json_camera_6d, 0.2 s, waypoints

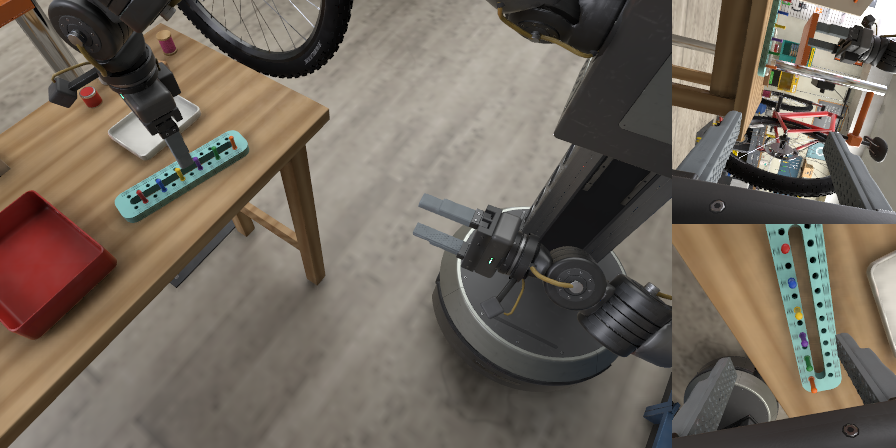R -254 -126 651, 4 51 86, -64 -65 41, 84. L 132 -9 632, -88 -39 28, -5 -51 -86, 70. Camera 612, -4 -51 -86
{"right": {"position": [-0.254, -0.126, 0.651], "rotation": [-0.771, 0.563, -0.297, -0.636, -0.654, 0.410], "gripper": 0.084}, "left": {"position": [0.132, -0.009, 0.632], "rotation": [-0.476, 0.769, -0.427, -0.054, -0.510, -0.859], "gripper": 0.070}}

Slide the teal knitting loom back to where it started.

{"done": true}
